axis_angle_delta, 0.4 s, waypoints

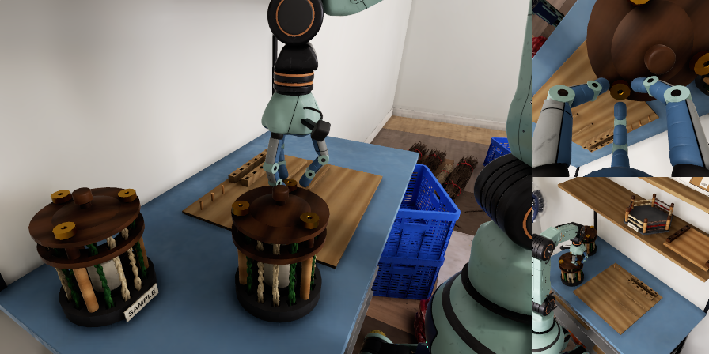R 313 115 998, 0 1 -100, 93 36 0, 33, tips 0 -25 147, 22 12 146, -21 12 147. Base. Camera 103 558 1258, 44 -77 -47, -87 -50 0

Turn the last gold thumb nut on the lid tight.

position: 0.0 0.0 0.0; rotation: -0.01 0.00 1.00 54.5; gripper: 3.3; thumb: 0.0 0.0 0.0; index: 0.0 0.0 0.0; middle: 0.0 0.0 0.0
base: 0.0 0.0 0.0
